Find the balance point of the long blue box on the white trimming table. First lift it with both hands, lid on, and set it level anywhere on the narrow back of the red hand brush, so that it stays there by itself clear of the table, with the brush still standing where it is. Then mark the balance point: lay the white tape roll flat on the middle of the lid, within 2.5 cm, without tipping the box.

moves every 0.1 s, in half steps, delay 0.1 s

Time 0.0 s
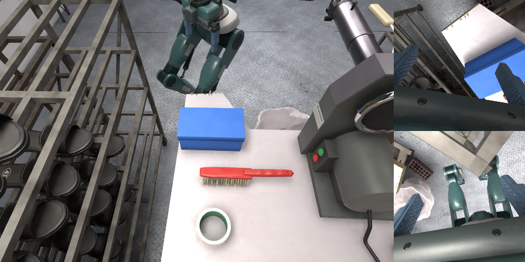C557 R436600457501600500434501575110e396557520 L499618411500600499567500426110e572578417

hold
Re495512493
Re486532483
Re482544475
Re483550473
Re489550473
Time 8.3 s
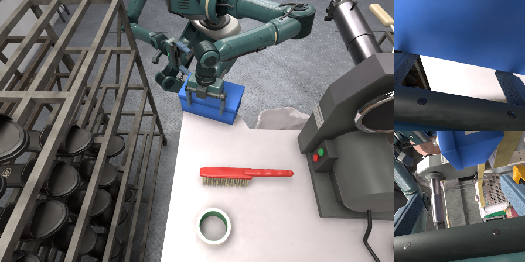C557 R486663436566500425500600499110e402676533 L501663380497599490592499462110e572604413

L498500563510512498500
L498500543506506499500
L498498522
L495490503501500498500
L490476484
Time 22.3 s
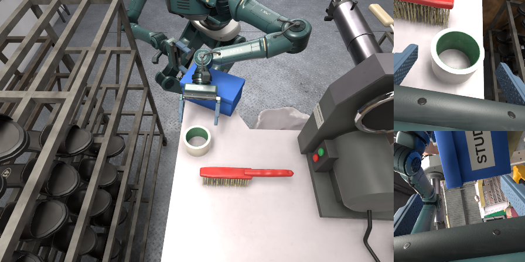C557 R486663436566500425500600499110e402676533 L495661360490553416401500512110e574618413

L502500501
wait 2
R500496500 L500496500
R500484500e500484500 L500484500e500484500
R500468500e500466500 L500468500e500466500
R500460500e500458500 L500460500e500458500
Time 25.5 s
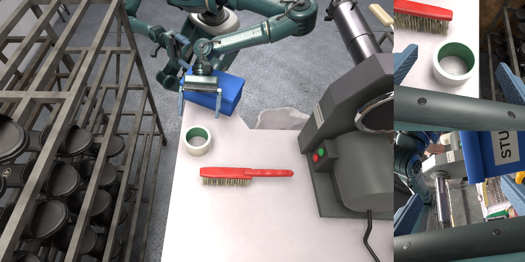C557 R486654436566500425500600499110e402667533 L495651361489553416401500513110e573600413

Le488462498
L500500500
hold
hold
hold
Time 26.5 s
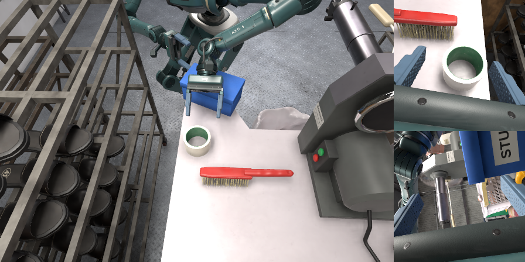C557 R486655436566500425500600499110e402667533 L499650359489552415402508517090e570585415

L550482484491518470500
L547482484491518470500
L547482484490518471500
L548482485490518471500
L550480484489518470500
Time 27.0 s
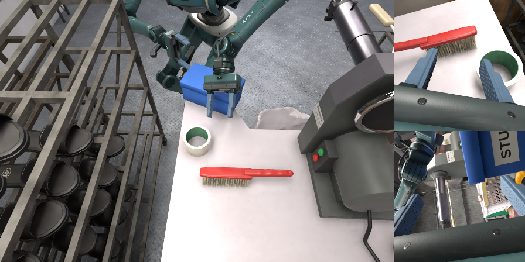C557 R486655436566500425500600499110e401667533 L512645355489547413412537531060e568567424

L548480483489518470500
L547484484490518471500
L545492483491518470500
L548500477491518470500
L547508474490518471500
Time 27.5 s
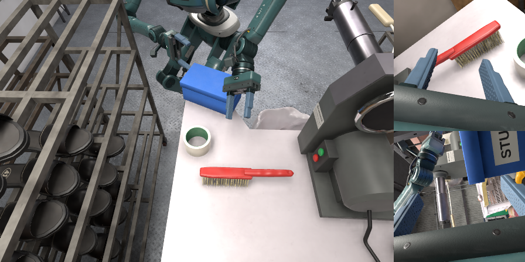C557 R486654436566500425500600499110e401667533 L526641350485542410436565541060e567559432

L546516473490518471500
L545520470490518471500
L545522470490518471500
L545520470490518471500
L544520472490516471500
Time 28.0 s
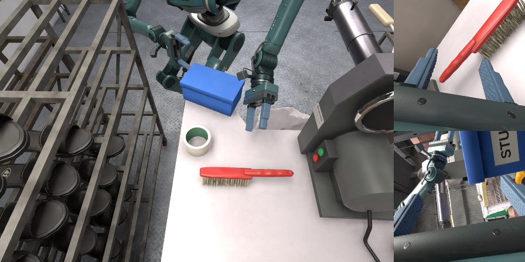C557 R486655436566500425500600500110e401667533 L539645342481538409465583542060e571564431

L547520471490516471500
L548522470491518470500
L544520472490518471500
L540518473490516474500
L529514480492512481500
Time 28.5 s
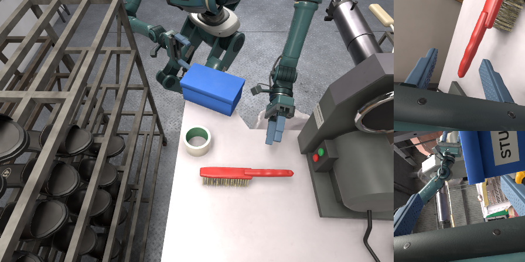C557 R486655436566500425500600500110e401667533 L552651334476535410496593537060e574571427

L520510488497508487500
L511504493498504493500
hold
hold
hold
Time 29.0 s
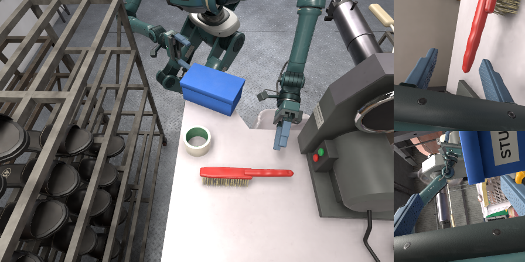C557 R486655436566500425500600500110e402667533 L556653331474535410506594534060e575574426

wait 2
L498504496496498499492
L495510491490496500500
L493518484484494500500
L492524478478492498500
L490530474474490497500
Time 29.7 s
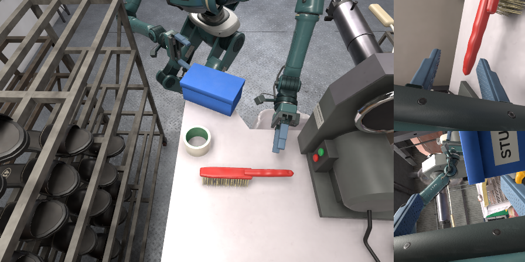C557 R486654436566500425500600499110e402667533 L555655329476528407506596528052e575579423

L487532471473488496500
L490530471477490497500
L491524470483494499500
L493516468490496500500
L494514469
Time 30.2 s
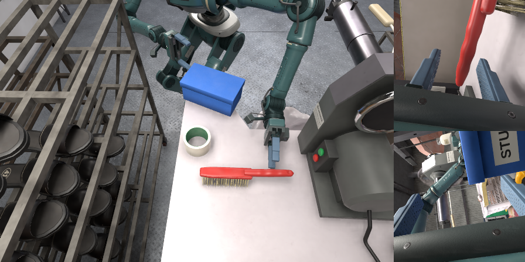C557 R486655436566500425500600500110e402667533 L552663321485508401507600507052e575597416

L494512472
L496510473
L497506479
L497504487
hold
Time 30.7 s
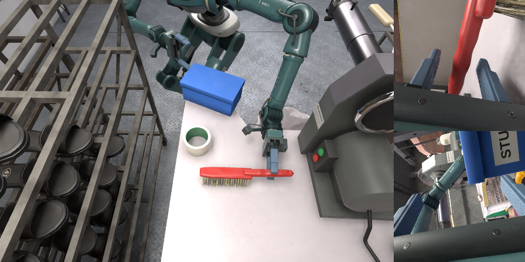C557 R486655436566500425500600500110e402667534 L551666314486506401507600505052e574605414

hold
L500500500
hold
L500500500500500500460
L500500500500500500460
L500500500500500500460
L500500500500500500460
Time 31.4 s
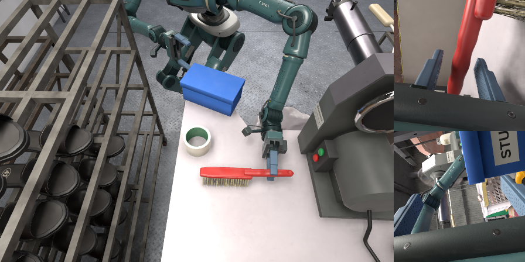C557 R486655436566500425500600500110e402667533 L551666313486506401507600505041e574606414

hold
hold
hold
hold
L500496500
L500490500
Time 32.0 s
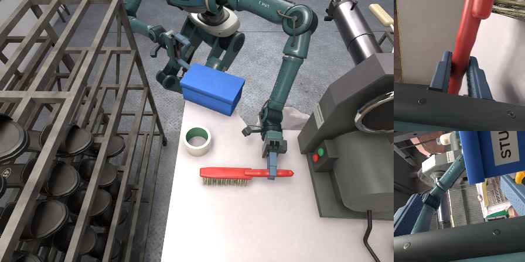C557 R486655436566500425500600500110e402667533 L551666313486506401507600505022e574606414

L500476500
L500462500
L499440502
L498424506497504503500
L497426526497510503500
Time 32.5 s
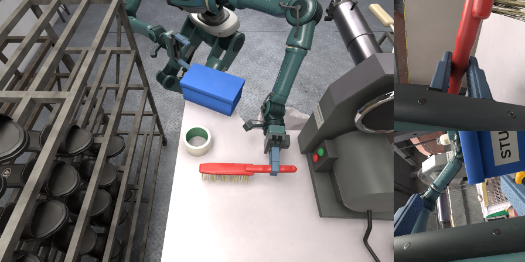C557 R486655436566500425500600500110e402667533 L550656313486506401508600505022e575599415

L492444550500516503500e510434532
L487464575499522502500
L486484589496528502500
L485496594497530503500
L483500593497530503500
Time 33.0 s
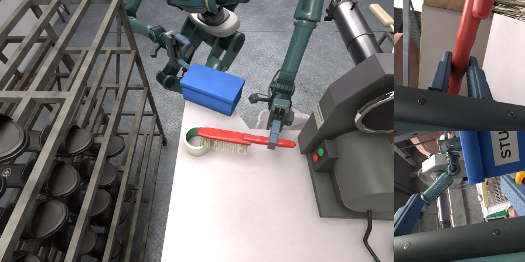C557 R486655436566500425500600499110e401667533 L548645329469505405508600502022e577582423

L483506593497530503500
L486516587497528503500
L489538564497520503500
L493562541499512502500
L496570520499506502500
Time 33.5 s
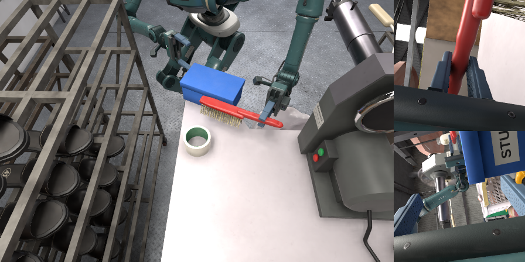C557 R486654436566500425500600499110e401667533 L544651353445502417507600498022e577578425

L498562509
L499542502
L500520500
hold
L500502500503500503500
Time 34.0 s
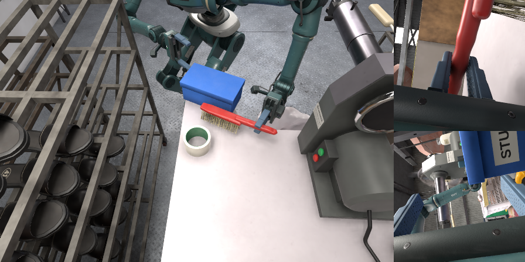C557 R486655436566500425500600500110e402667533 L544663354444502417507600497022e577590420

L500500500
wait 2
L499500502
L499502502
L497504500
L497504500
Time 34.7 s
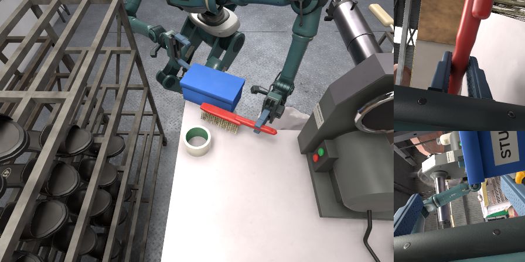C557 R486655436566500425500600500110e402667533 L544663354444502417507600498022e577590420

L500504500
L500502500
L500504500
hold
L502504501
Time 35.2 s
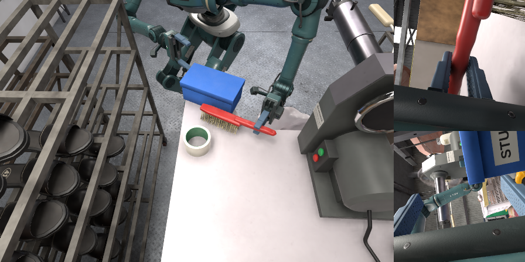C557 R486655436566500425500600500110e402667533 L544664354444502417507600498022e577591419

hold
L499504502
L499504502
L500504500
L500504500
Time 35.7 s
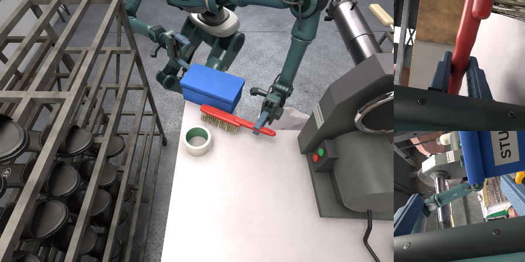C557 R486655436566500425500600500110e402667533 L544666354444502417507600498022e577592419

L500504500
L500504500
L500498500
hold
hold
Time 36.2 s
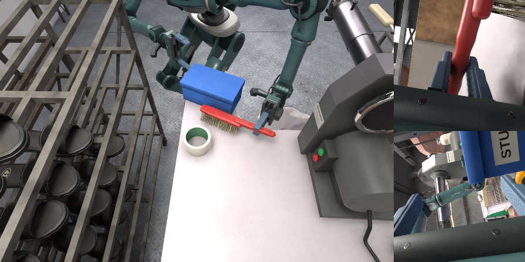C557 R486655436566500425500600499110e402667533 L544666354444502417506600498022e577593419

hold
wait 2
L500500500500500500510
L500500500500502500505
hold
hold
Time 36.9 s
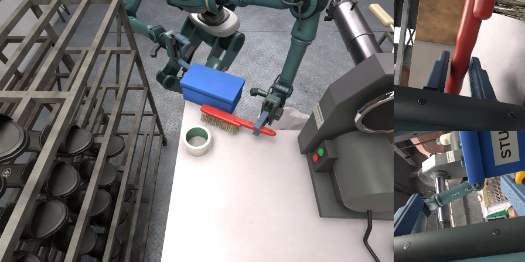C557 R486654436566500425500600499110e402667533 L544666354443502418507600498027e577593419

L500500500500498500523
hold
hold
hold
hold
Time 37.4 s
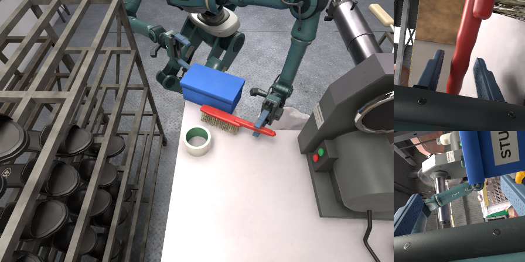C557 R486655436566500425500600500110e402667533 L544666354444502417507600498043e577593419

hold
L502500504
L505498509
L513496519
L520494529
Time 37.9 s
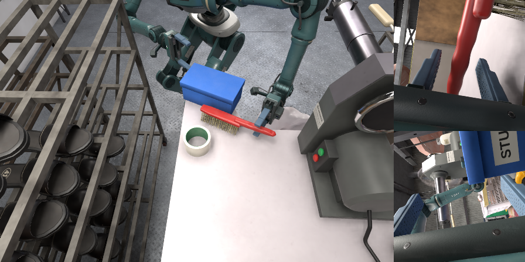C557 R486655436566500425500600500110e402667533 L545666356444502417507600498050e577592419

L525492536
L526492537
L521494531
L516496521
L508496512
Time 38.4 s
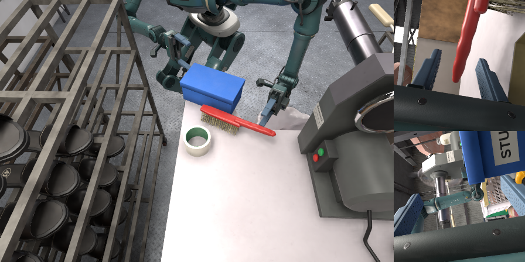C557 R486655436566500425500600499110e402667533 L551664365444503417507600498050e577589420

L502498504
hold
hold
hold
Re515516510 L500500500
Re529526516
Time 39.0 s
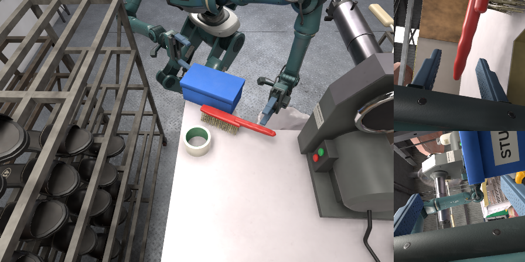C557 R486655436566500425500600499110e402667533 L551664366443502418507600498050e577589420

Re534530518
Re539530519
Re547534521
Re556536523
Re566536523
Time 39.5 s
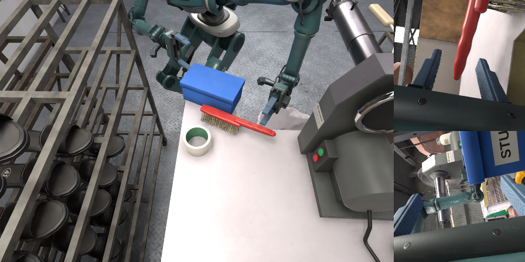C557 R486655436566500425500600500110e411675538 L551664366443502418507600498050e577589420

Re569532520
Re545518511
hold
hold
R498506499 L499496514499502502540
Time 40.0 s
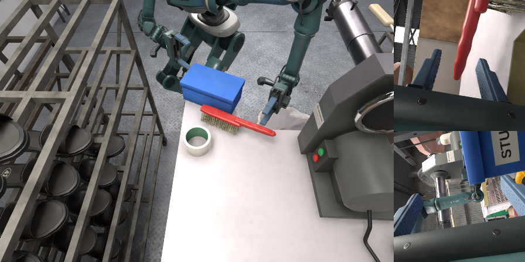C557 R486655436567500425500600500110e424682542 L551664366443502418507600498050e577589420

R498512499 L497490532500506503540
R499522502 L494480557502512501540
R497532500 L491470583502516501540
R497540500500498500500 L491468593502516501536
R497544500 L489468595500516503500
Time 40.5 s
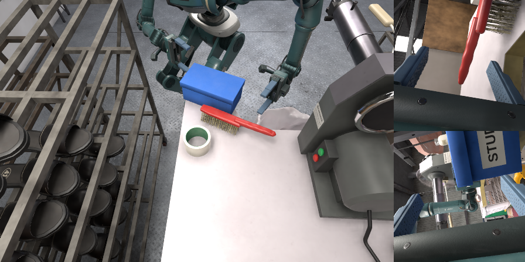C557 R486660436567500425500600500110e422681544 L550659381436502423505600499087e576584421

R496542499 L491466596499518502500
R496536499 L491468596499518502500
R497526500 L484474595500520503500
R500514500 L473484589502522504500
R500508500 L457506574500522503500
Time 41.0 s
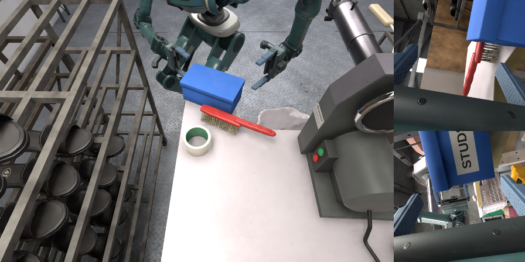C557 R485670436567500426500600500110e418680545 L547651407424502435504600498110e574580422

L444530555500522503500
L432548545500524503500
L424556539502524501500
L421558536502524501500
L428556534503522503500
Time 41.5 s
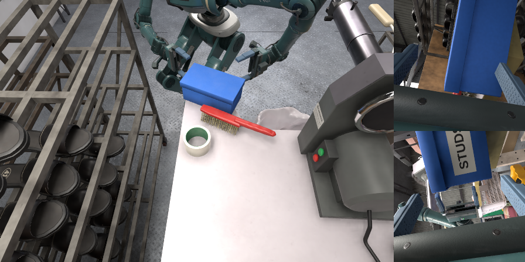C557 R485670436567500426500600500110e419680545 L529662421412500452501600499110e576591418

L447542526502518501500
L469524516500512500500
L486512507
L496504502
hold
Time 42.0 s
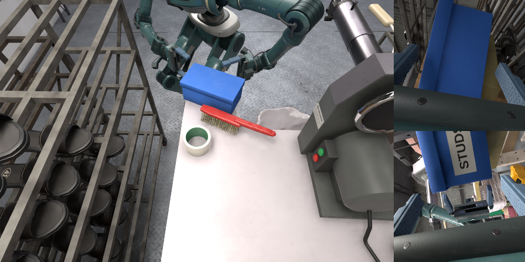C557 R485670436567500426500600500110e419680545 L519670426407500463500600499110e577602416

hold
R503500497 L494500498
R506500492 L488500495
R512502489500498500500 L478498492500498500500
R517502483e517502483 L469498487
R521502478 L465500486501498498500
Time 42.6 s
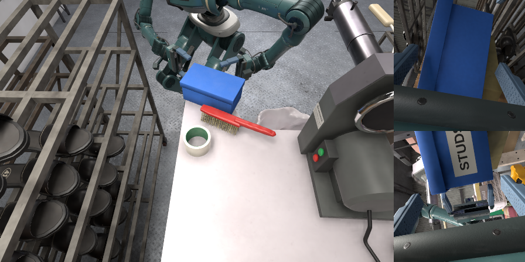C557 R487670435568500426500600500110e419680543 L516670425408500462500600500110e577602416

R524502473 L463500485
R527502470 L462498484
R527500470 L464500484
R521500478 L472500487
R514502486 L481500492
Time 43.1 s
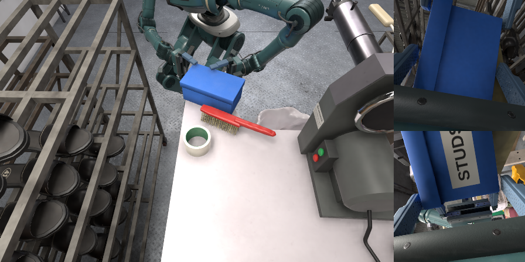C557 R493671427568500427500600500110e425680536 L506670421408501461501600500110e577602416

R508500494 L491500498
L498500499
hold
hold
R500500500500500500460 L500500500500500500460
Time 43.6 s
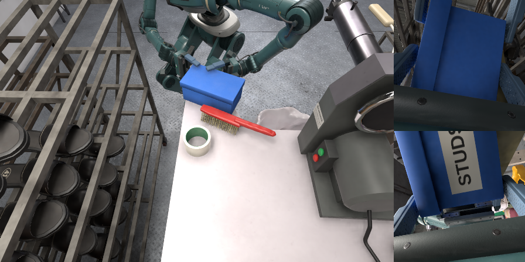C557 R495671425568500426500600500110e427680534 L503670419408501461501600500110e577603416

R500500500500500500460 L500500500500500500460
R500500500500500500460 L500500500500500500460
R500500500500500500460 L500500500500500500460
R500500500500500500460 L500500500500500500460
R500500500500500500460 L500500500500500500460
R500500500500500500460 L500500500500500500460
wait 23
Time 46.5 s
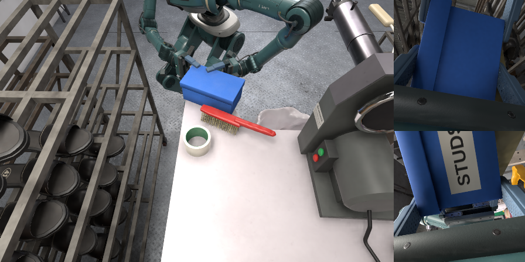C557 R495671425568500426500600500099e427680534 L503670419408501461501600500099e577603416

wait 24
R500494500 L500492500
R500484500 L500484500
R497472500 L500472500
R497460500 L500460500
R500452500 L500450500499500502500
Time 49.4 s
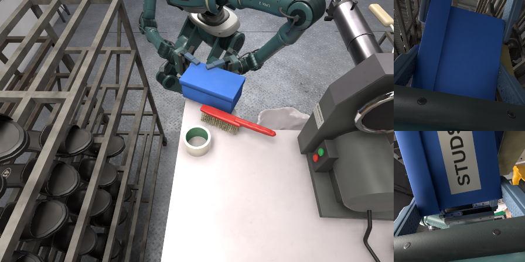C557 R495666425568500427500600500099e427680533 L503665419408501461501600501099e577599417

R498446499 L501444498
R498444493 L499442492e503434528
R494446485 L497444485
R492450475 L496450473
R490458465 L492456462
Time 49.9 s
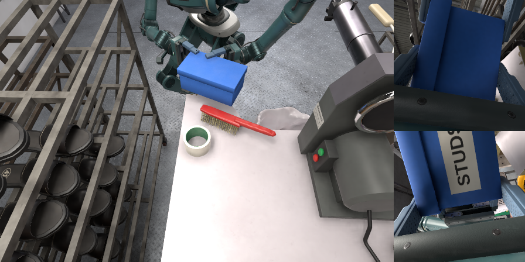C557 R495653423568500427500600500099e430679529 L503652418408501461501600500099e577582423

R487470456 L491470454
R487482450 L489480450
R485490446500502500500e502476460 L489490444500502500500
R486496445 L487496443
R486498445 L489500444
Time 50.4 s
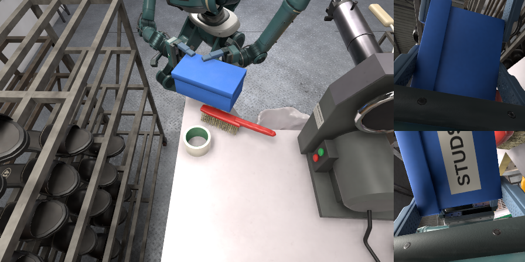C557 R491645410567500426500600500099e429673517 L499644404408501462501600500099e576574428

R487500450 L489500450
R491500464500502500500 L492500462
R493500476e494484485 L495500475
R496500489 L497500487
hold
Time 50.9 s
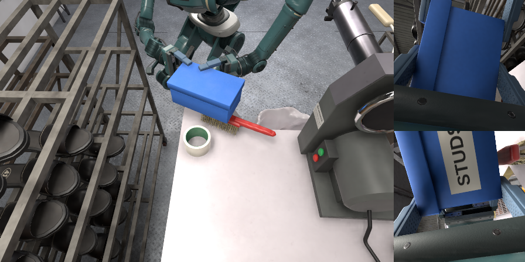C557 R489645399567500426500600500099e429667509 L497644394407501462501600500099e577576427

hold
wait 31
R499504502 L500504500500500500500
R500510500 L502510501
R502518501 L503518503
R502524504 L503526503
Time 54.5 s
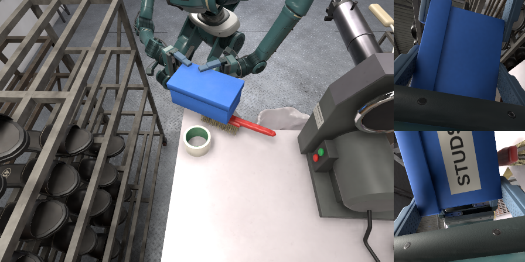C557 R489646399567500426500600500099e429666509 L497645394407501463500600500099e577577426

R500528503 L503530503
R502528501 L503530500500500500500
R500524500 L502524501
R500518500 L502518501
R499512502 L500512500
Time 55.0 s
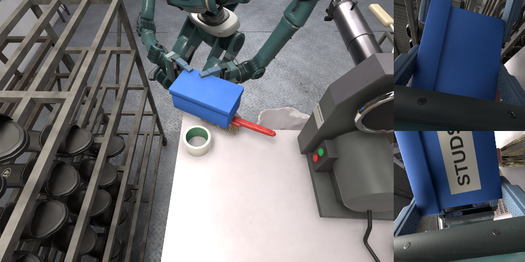C557 R489653400567500426500600500099e430669511 L497652394407500463500600500099e577583422

R500508500 L500508500
hold
hold
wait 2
L500500500
R499500502 L500502500
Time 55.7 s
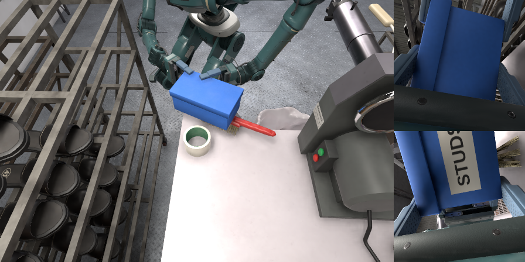C557 R489655400567500426500600500099e431669511 L497654394407501463500600500099e577585422

R500502500
R500502500 L500502500
R500502500 L502502501
R500502500 L500504500
R500504500 L500504500
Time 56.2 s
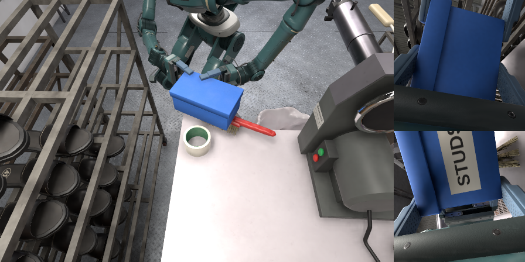C557 R490656400567500426500600500099e431669512 L497655394407500463500600500099e577586421

L500504500
R500504500
R500500500500500500500 L500500500500500500500
hold
hold
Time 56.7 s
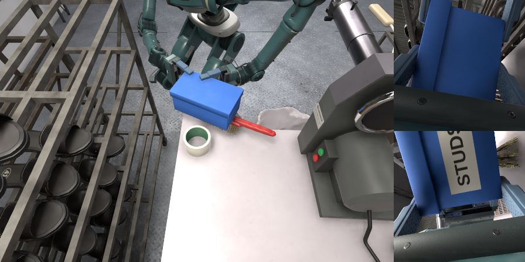C557 R489656400567500426500600499099e431670512 L497655394407500463500600499099e577586421

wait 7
R498500499503502500512 L500500500502500501512
hold
R500500500500500500500
hold
hold
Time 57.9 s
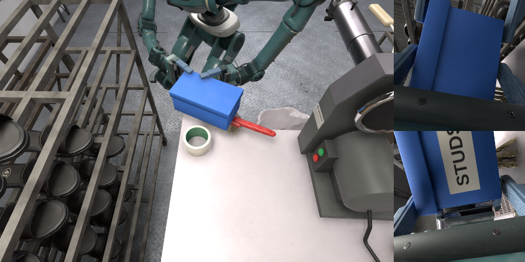C557 R489656400566500425500600500110e431669512 L497655394407500463500600500110e577586421

hold
R500500503 L503500500
R504500508 L507500504
R507502516 L515500507
R510502526 L524500509
